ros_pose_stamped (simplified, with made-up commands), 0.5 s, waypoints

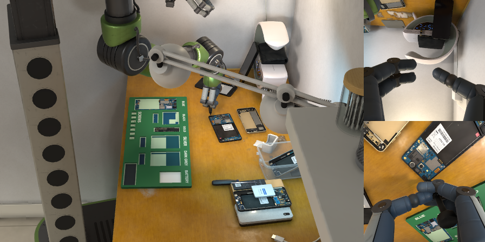R 394 2 47, -2 0 -100, -66 -75 2, 0, tips 0 4 125, 12 -2 128, -12 3 128. L 438 165 302, 71 -29 -64, 35 94 -4, 24, tips 0 21 130, 12 -20 130, -12 -20 130. Base. Camera -116 -1398 1054, 23 78 -58, 96 -28 0
right_pose: {position: {x: 0.3945, y: 0.0015, z: 0.0470}, orientation: {x: 0.935, y: -0.356, z: -0.009, w: 0.005}}
right_gripper: {position: 0.0000}
right_thumb: {thumb_x: 0.0000, thumb_y: 0.0042, thumb_z: 0.1249}
right_index: {index_x: 0.0115, index_y: -0.0019, index_z: 0.1283}
right_middle: {middle_x: -0.0115, middle_y: 0.0029, middle_z: 0.1279}
left_pose: {position: {x: 0.4382, y: 0.1651, z: 0.3025}, orientation: {x: 0.154, y: 0.892, z: -0.092, w: 0.415}}
left_gripper: {position: 0.0236}
left_thumb: {thumb_x: 0.0000, thumb_y: 0.0209, thumb_z: 0.1295}
left_index: {index_x: 0.0115, index_y: -0.0198, index_z: 0.1303}
left_middle: {middle_x: -0.0115, middle_y: -0.0197, middle_z: 0.1303}
base: {forward: 0.0000, left: 0.0000, turn_left: 0.000}

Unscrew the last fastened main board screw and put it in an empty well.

right_pose: {position: {x: 0.3898, y: 0.0050, z: 0.0454}, orientation: {x: 0.992, y: -0.128, z: -0.007, w: 0.009}}
right_thumb: {thumb_x: 0.0000, thumb_y: 0.0180, thumb_z: 0.1121}
right_index: {index_x: 0.0115, index_y: -0.0159, index_z: 0.1184}
right_middle: {middle_x: -0.0115, middle_y: -0.0087, middle_z: 0.1202}
left_gripper: {position: 0.0239}
left_thumb: {thumb_x: 0.0000, thumb_y: 0.0212, thumb_z: 0.1296}
left_index: {index_x: 0.0115, index_y: -0.0195, index_z: 0.1305}
left_middle: {middle_x: -0.0115, middle_y: -0.0200, middle_z: 0.1305}
base: {forward: -0.0001, left: 0.0000, turn_left: 0.000}
